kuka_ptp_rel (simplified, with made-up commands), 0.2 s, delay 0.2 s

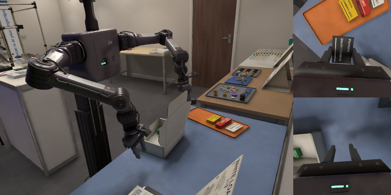R joints 87 55 -114 96 -53 1 -48, 492 -247 116, 10 20 -97, -4 -98 -21, 40. L joints 92 50 -109 99 -69 -15 -5, 517 273 165, 20 12 -97, 61 -79 2, 55. Torso joints 835. Base. Camera 930 -828 675, -51 77 -38, 85 53 -7

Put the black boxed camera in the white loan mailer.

R: PTP_REL {A1 -0.06, A2 -0.09, A3 -0.02, A4 -0.13, A5 0.05, A6 0.03, A7 -0.03}
L: PTP_REL {A1 -0.05, A2 -6.49, A3 0.49, A4 2.13, A5 0.22, A6 -0.41, A7 -1.89}
L: GRIP(45.2)
